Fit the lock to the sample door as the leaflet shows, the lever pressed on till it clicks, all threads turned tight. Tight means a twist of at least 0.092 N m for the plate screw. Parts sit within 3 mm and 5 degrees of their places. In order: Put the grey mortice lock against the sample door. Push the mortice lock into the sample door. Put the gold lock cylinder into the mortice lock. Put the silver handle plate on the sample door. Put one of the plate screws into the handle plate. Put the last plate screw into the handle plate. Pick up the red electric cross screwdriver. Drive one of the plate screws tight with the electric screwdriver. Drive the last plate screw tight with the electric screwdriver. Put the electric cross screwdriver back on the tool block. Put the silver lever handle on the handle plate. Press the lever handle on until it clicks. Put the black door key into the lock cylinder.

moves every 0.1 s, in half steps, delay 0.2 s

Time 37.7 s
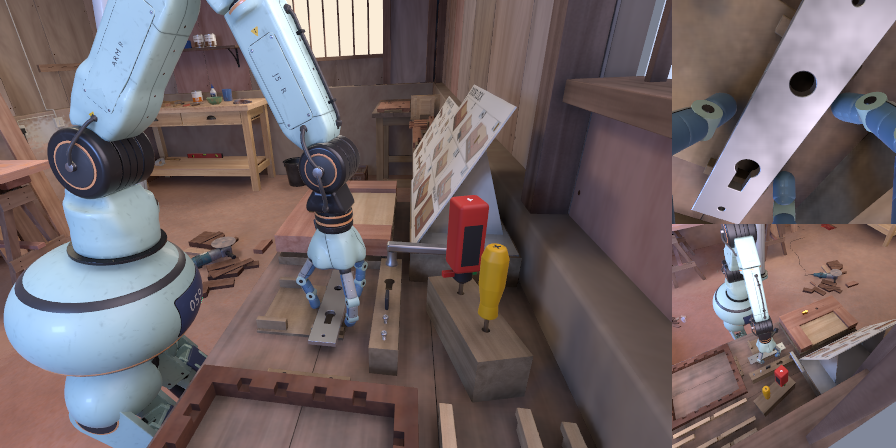C525 R497600379500600500598500482074t500455647i539523647m461523647e456462393

hold
Rt500505500i495497500m504497500
Rt500506500i495497500m504498500
Rt500506500i495497500m504498500
Rt500500499i495497500m505498500
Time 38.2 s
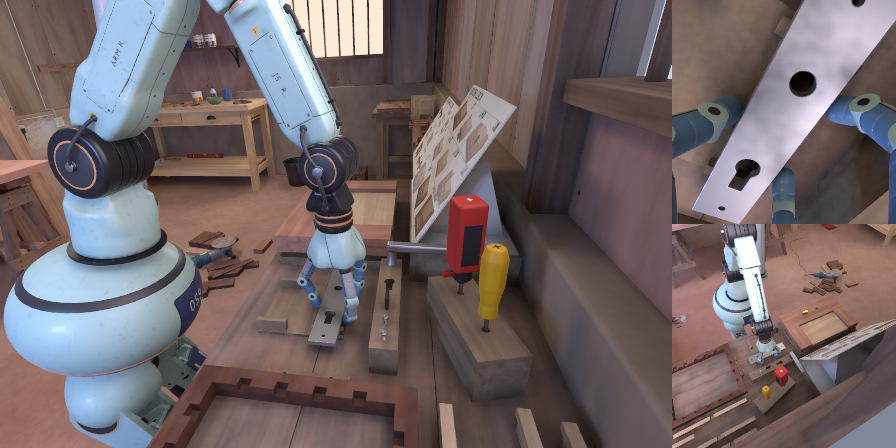C525 R497600379500600500598500482065t500460647i535520647m465520647e456462393

Ri500500499m504497500
Rm504497500
Rm504497500
Ri501500500m504497500
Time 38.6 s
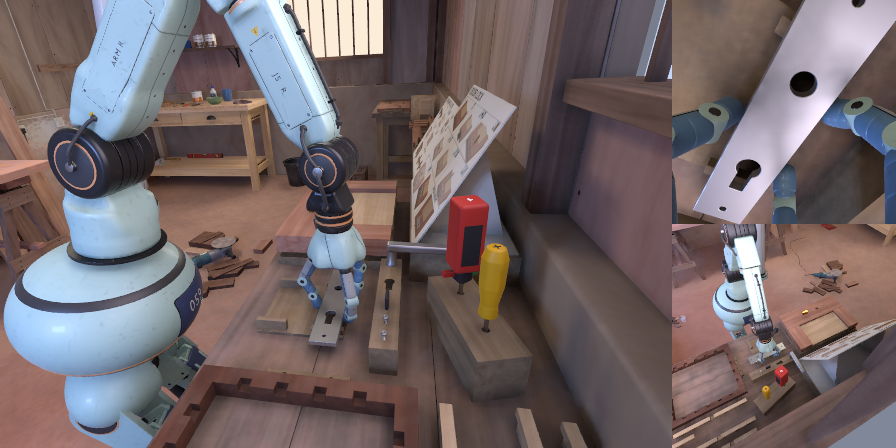C525 R497600379500600500598500482059t500460646i532519646m469518647e456462393

Rt500500501m505497500
Rt500501500i499499500m502498499
Rt500505499i494496499m505496498
Rt500510498i490494498m508494497
R500492500t500510498i490494497m509493496
R500478500t500511498i492494498m509492497
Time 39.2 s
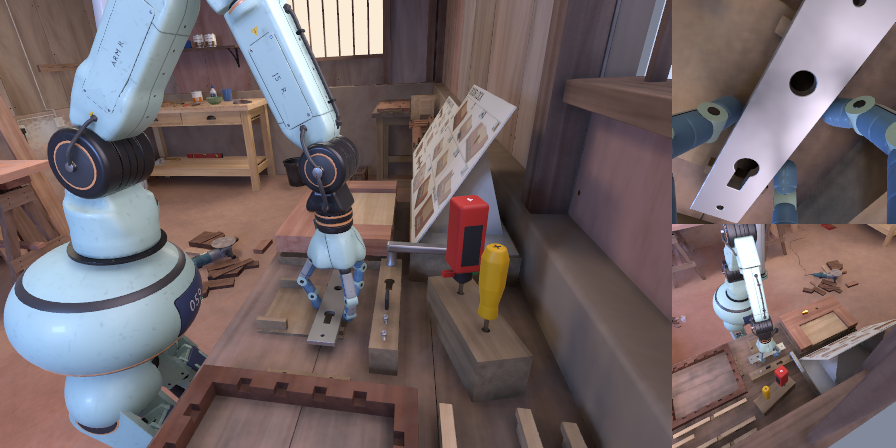C525 R497600379500600500598500482058t500459647i532519646m472517647e456462393

R500460500t500512497i495494498
R500442500t500511498i498494499m505491498
R499428508m503491498
R498420521
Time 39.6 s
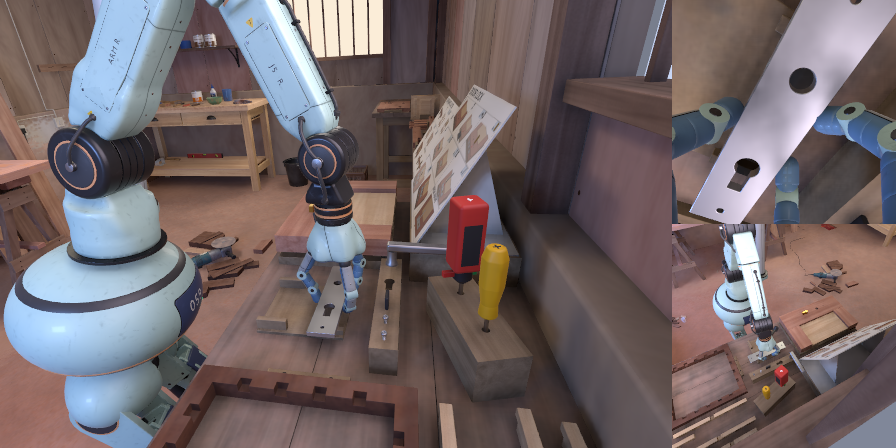C525 R497597379500600500598500482049t500461646i525516645m477516645e452459394

R496432548
R497462578i499493499m502490498
R495486597
R493498603
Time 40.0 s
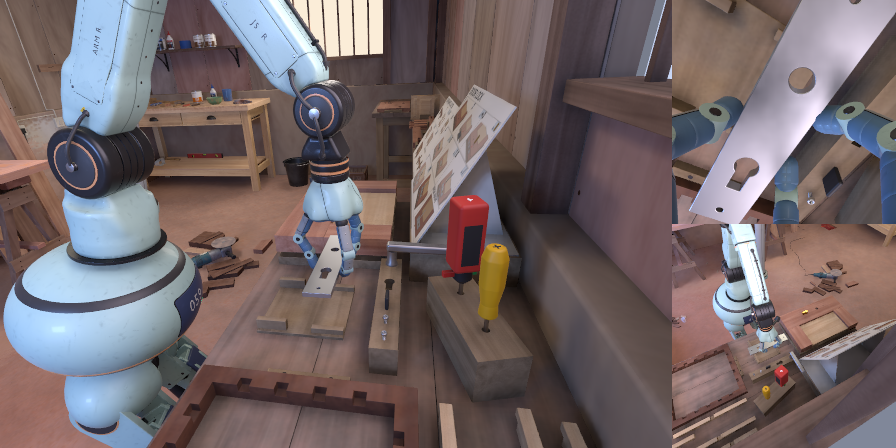C525 R497579385501600500598499482049t500460647i525516645m477515646e440452399

R493502603
R495502604t500512497i500494499m502491498
R492502605
R492502605
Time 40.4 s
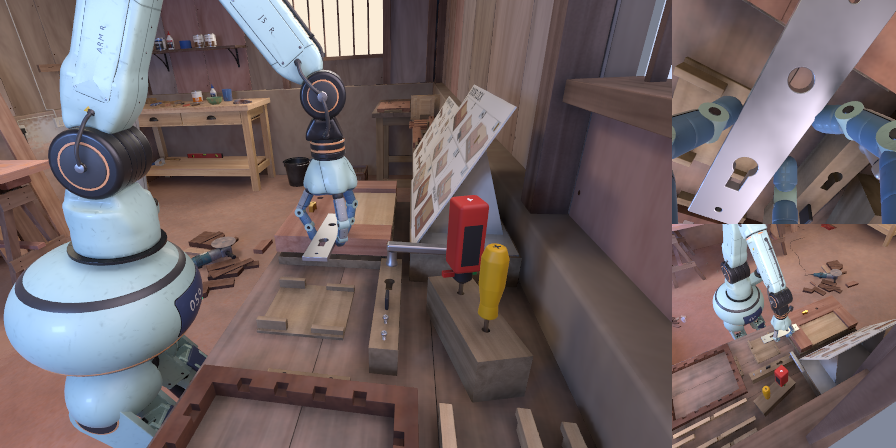C525 R495578407500600499598500482049t500460647i525515645m477515646e437450406

R494502601504498501500i501493499m501491498
R495502593
R494502586
R495502576
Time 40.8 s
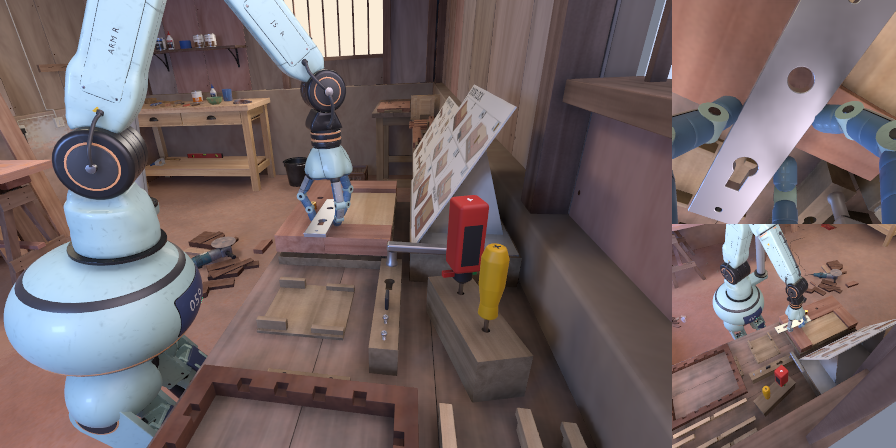C525 R494578426500600499598499482049t500460647i525515645m477515646e438451413

R494504564
R495506556502500501500
R495506545
R495506533
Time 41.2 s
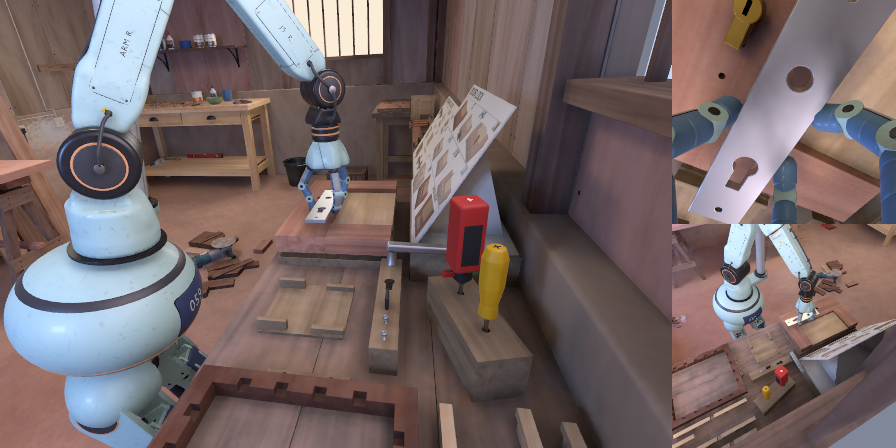C525 R493579444500600500598500483049t500459647i526515645m477514646e440453419

R498502521
R498500510
hold
hold
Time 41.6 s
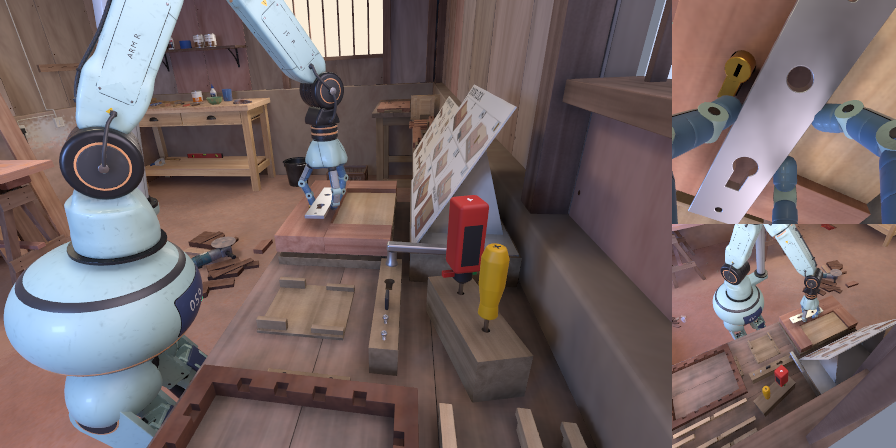C525 R492580453500600500598500482049t500459647i526515645m477514646e441454422

hold
R496498511504500500500
R488498523509502499500
R482500540
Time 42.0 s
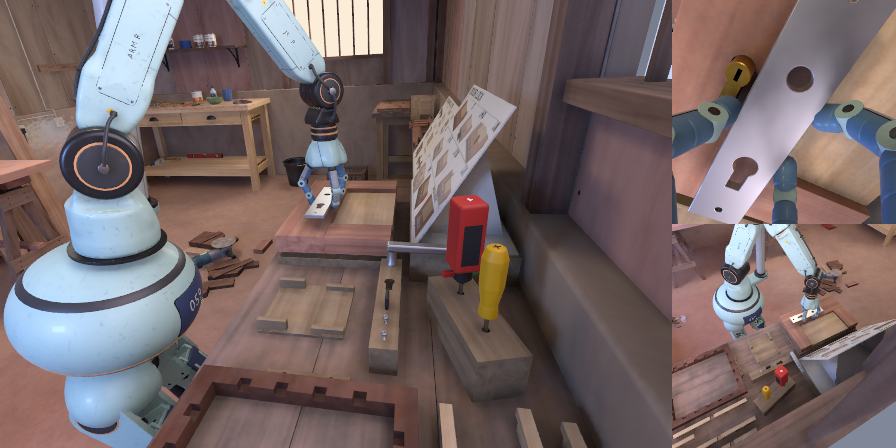C525 R492580454500600501598500482049t500459647i526515645m477514646e441454422

R479500552503500499500
R482500551
R484502539
R490502526
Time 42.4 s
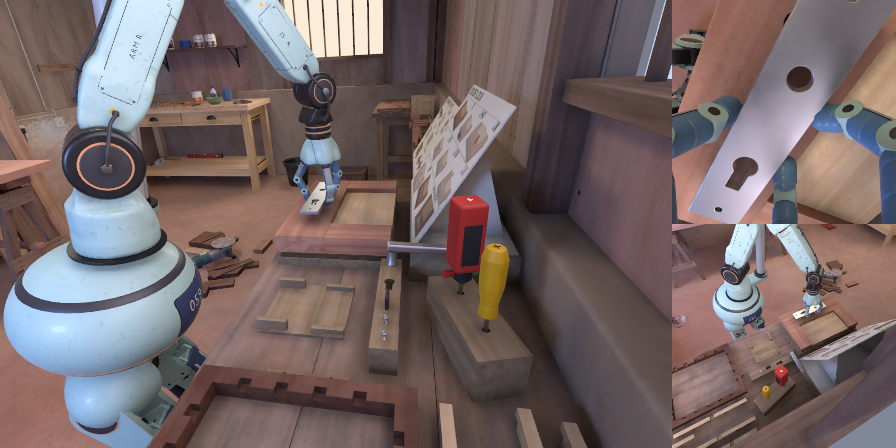C525 R488580463501600504598500482049t500459647i526515645m477514646e440454424

R494502515
hold
R499502502
R500502500
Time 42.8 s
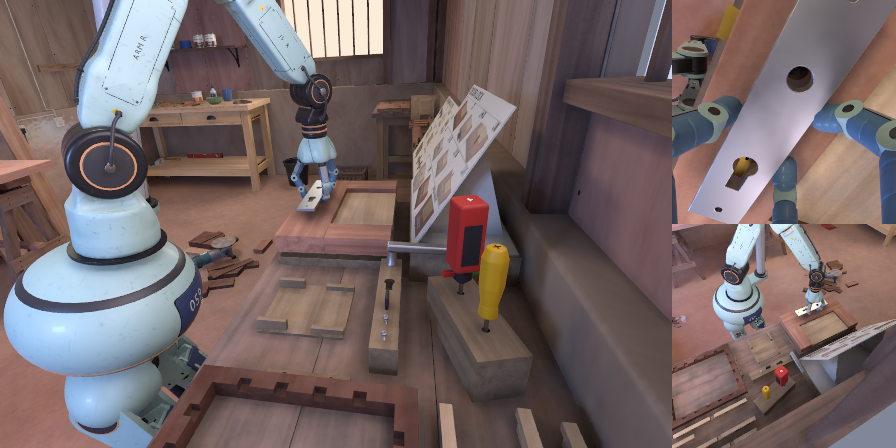C525 R486581468501600504598500482049t500459647i526515645m477514646e440455427

R500504500
R500504500
R500504500
R500506500
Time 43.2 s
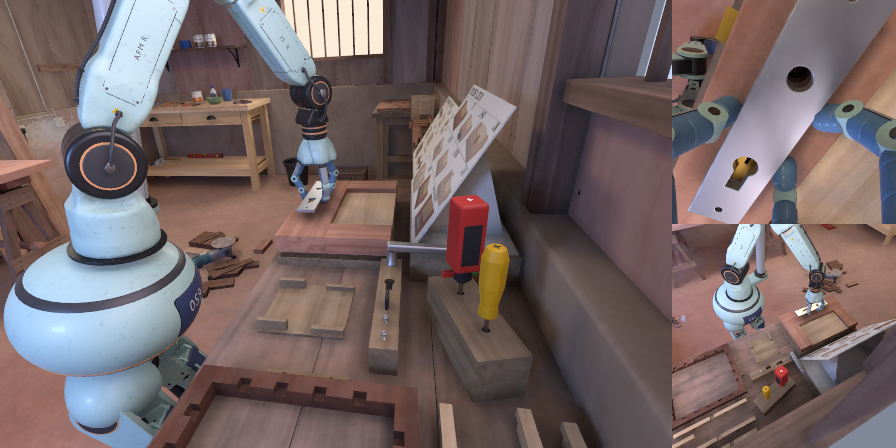C525 R486582469501600504598500482049t500459647i526515645m477514646e441455428

R500506500
R500508500
R501508498
hold
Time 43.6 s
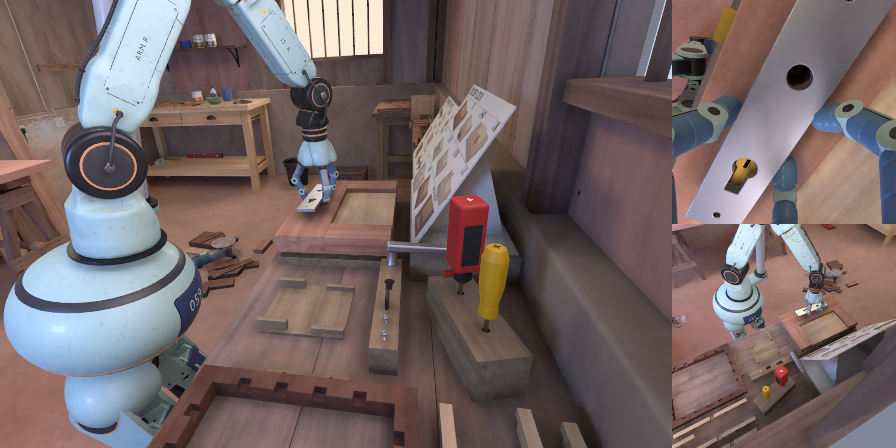C525 R486583469501600504598500482049t500459647i526514645m477514645e441456428

R500502500
hold
hold
Rt500510498i500496500m501496499
Rt500503500i500498500m500498500
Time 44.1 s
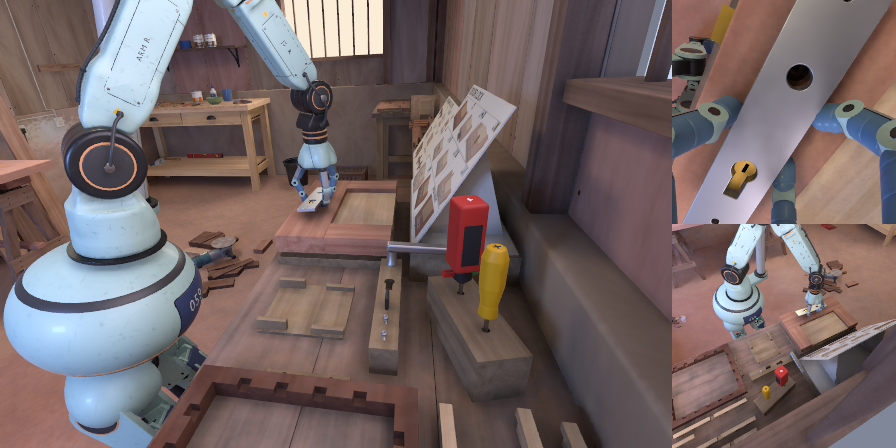C525 R486584468501600505598500482049t500460647i526514645m477513645e442456428

R500498500t500499500i501500500m499500500
Rt500497500i503501500m497501500
R500500500t500495500i505502500m495502500
Rt500493500i512507501m485508501
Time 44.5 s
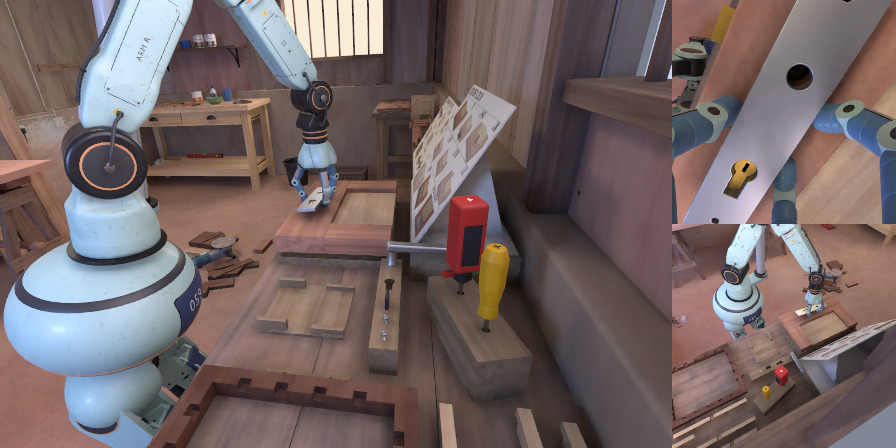C525 R486584468500600505598500482050t500459647i526515645m476514646e442456428

Rt500494499m484508500
R500496500t500500499m490506500
R500488500t500504499m494504500
R500480500t500505500m499501500
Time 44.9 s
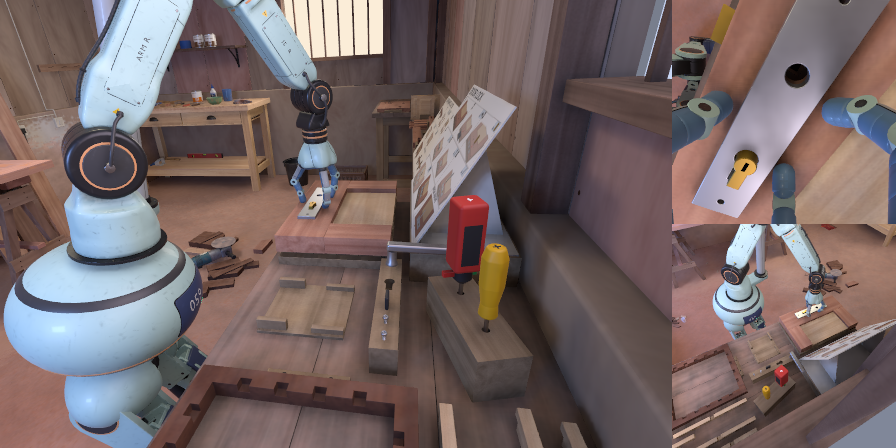C525 R486584469501600504598500482070t500452647i535520646m466520646e442456428

R500476500m501500500
R500476500
R500486500
R500496500
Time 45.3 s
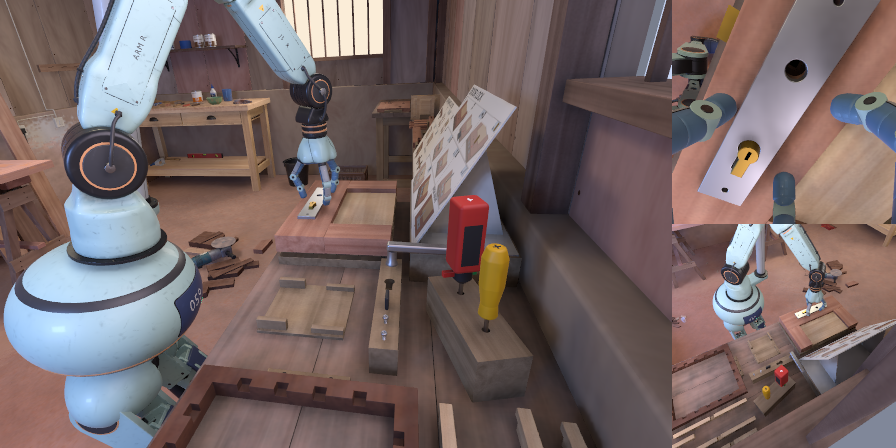C525 R486580468501600504598500482073t500456646i538522646m461523646e440454427

hold
hold
R500486489500496500500t500512500i490494500m510494500
R504476474500492500500
R507482449500484500500t500512500i490494500m510494500
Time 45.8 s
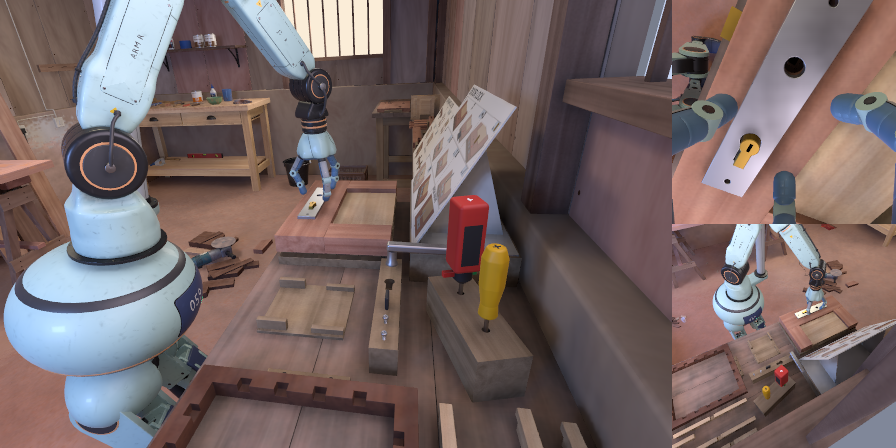C525 R486578468501600504598500482072t500456646i538522646m462523646e439454426

R510494426498476499500t500512500i490494500m510494500
R512498410498470499500t500512500i490494500m509494500
R514498402498468499500t500511500i490494500m510494500
R514500396498468499500t500505500i496498500m505497500
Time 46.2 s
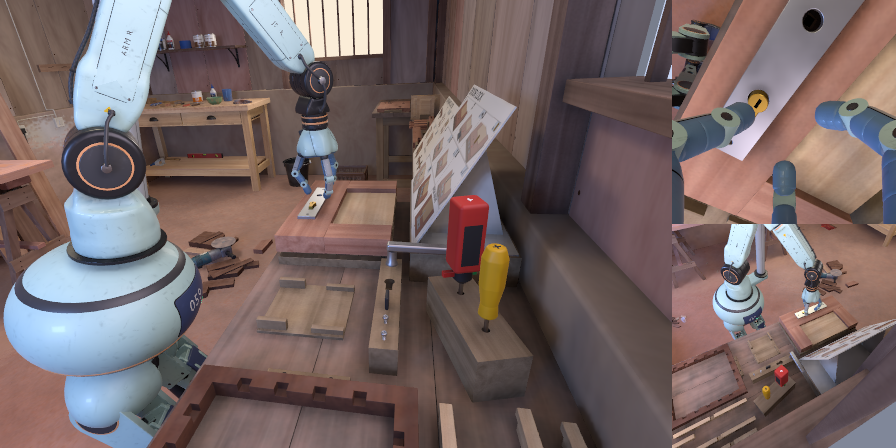C525 R488575458500600505600500494046t500470647i527516646m473516646e436451420

R514500396496468499500t500503500i496498500m504498500
R516500395496466499500t500502499i497499499m502499499
R516500396496466500500t500509496i489494495m511494495
R514500396496466500500t500503499i496498499m504498499
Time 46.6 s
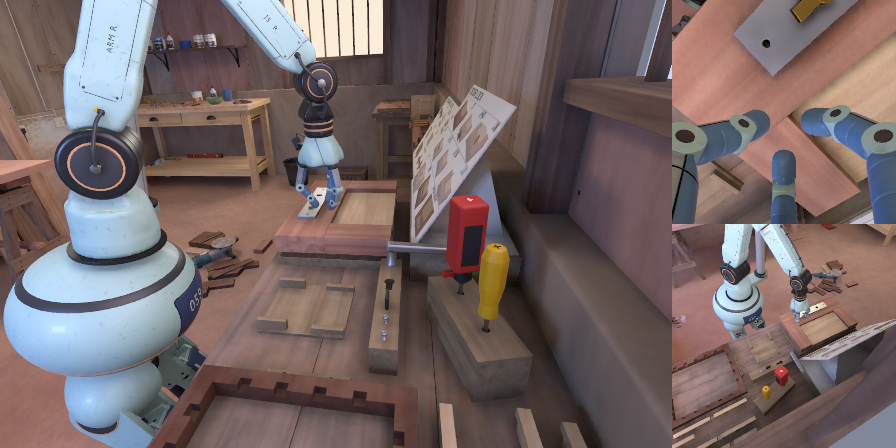C525 R490575436500600504598500518027t500480647i519511646m481511646e434449413

R514500396496466499500t500508497i490494495m510494495
R514500396496468499500t500495503i505502503m495503503
R516500396496468499500t500495502i505502503m496502503
R516498395496466499500
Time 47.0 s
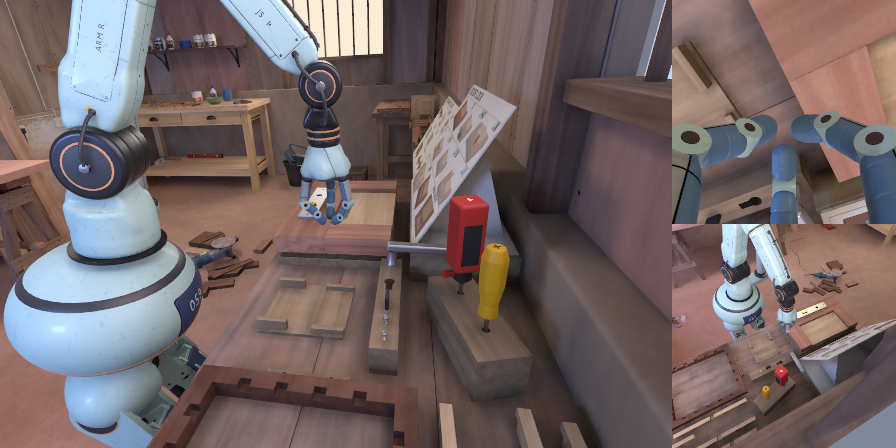C525 R493574416499600503592500540013t500486644i512507644m487508644e434449407

R516498395496466500500
R514500396496468500500
R514500396496468499500
R516500396496466499500
